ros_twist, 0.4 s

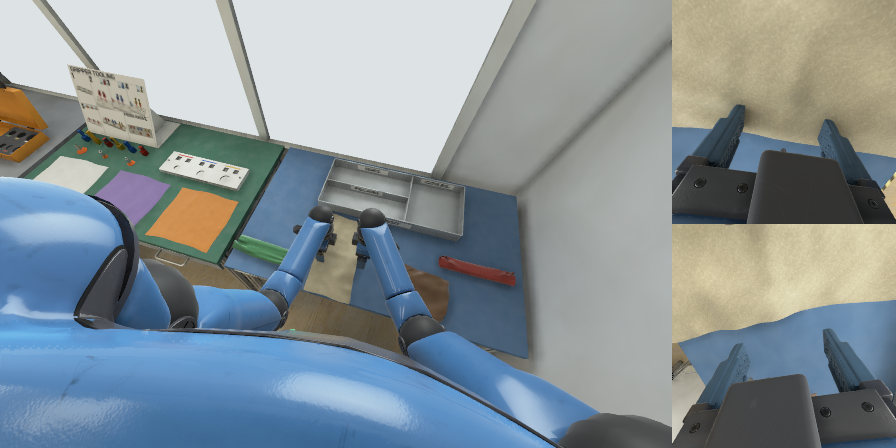R 478 33 68, 0 0 -100, 100 0 0, 85. L 481 184 14, 0 0 -100, -100 -1 0, 85. Base. Camera 95 20 897, 49 15 -86, 29 -96 0

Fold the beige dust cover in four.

right_twist: {linear: {x: 0.000, y: 0.000, z: 0.000}, angular: {x: 0.00, y: 0.00, z: 0.00}}
right_gripper: {position: 0.084}
left_twist: {linear: {x: 0.001, y: 0.045, z: 0.000}, angular: {x: 0.00, y: 0.00, z: 0.00}}
left_gripper: {position: 0.085}
cmd_vel: {linear: {x: 0.000, y: 0.000}, angular: {z: 0.000}}
